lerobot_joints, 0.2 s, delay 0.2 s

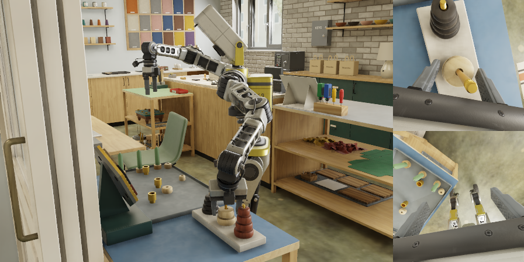R joints 113 13 -93 75 -69 98 -117, 465 -23 1183, 0 0 -100, 0 -100 0, 110. L joints 106 121 -125 49 111 -90 32, 14 663 888, 11 -41 -91, -97 -26 0, 65. Torso joints 473. Base. Camera -126 1788 1417, 19 -95 -23, -98 -19 -3
{"right_j1.pos": 113.4, "right_j2.pos": 12.8, "right_j3.pos": -92.7, "right_j4.pos": 75.1, "right_j5.pos": -68.5, "right_j6.pos": 98.2, "right_j7.pos": -116.7, "right_grip.pos": 100, "left_j1.pos": 106.4, "left_j2.pos": 120.6, "left_j3.pos": -124.8, "left_j4.pos": 48.5, "left_j5.pos": 111.3, "left_j6.pos": -90.4, "left_j7.pos": 31.8, "left_grip.pos": 59, "t1.pos": 473.3, "forward.pos": 0.0, "left.pos": 0.0, "turn_left.pos": 0.0}

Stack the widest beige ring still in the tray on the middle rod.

{"right_j1.pos": 113.4, "right_j2.pos": 12.8, "right_j3.pos": -92.7, "right_j4.pos": 75.1, "right_j5.pos": -68.5, "right_j6.pos": 98.2, "right_j7.pos": -116.7, "right_grip.pos": 100, "left_j1.pos": 95.5, "left_j2.pos": 123.6, "left_j3.pos": -110.4, "left_j4.pos": 57.4, "left_j5.pos": 111.5, "left_j6.pos": -95.0, "left_j7.pos": 37.5, "left_grip.pos": 59, "t1.pos": 473.3, "forward.pos": 0.0, "left.pos": 0.1, "turn_left.pos": 0.0}
